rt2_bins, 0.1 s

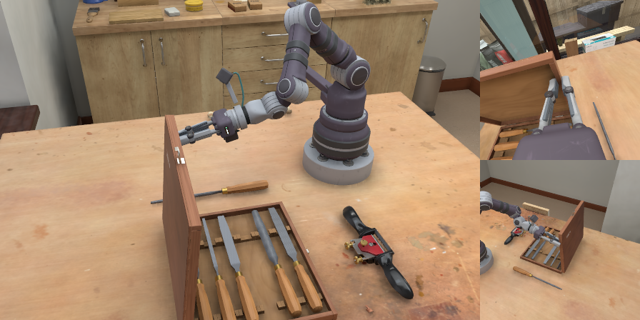R 394 133 210, 97 2 -24, 2 -100 0, 8. Camera 439 854 648, -18 -81 -56, -98 22 0

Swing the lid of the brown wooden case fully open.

0 140 128 128 128 134 129 255
